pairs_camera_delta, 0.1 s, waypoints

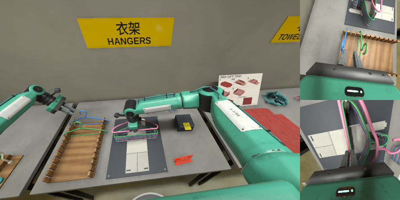R -96 193 695, 0 73 69, -11 -68 72, 6. L -520 78 720, 57 56 60, 11 68 -73, 22. Base. Camera 743, 0 -73 -68

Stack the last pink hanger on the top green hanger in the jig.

R: position x=+0 y=+8 z=+7 rotation rx=+0.4 ry=+0.0 rz=+0.0 grip=-6 | L: position x=+2 y=-10 z=+19 rotation rx=-0.1 ry=+0.1 rz=-0.1 | base forward=+0 left=+0 turn_left=+0.0
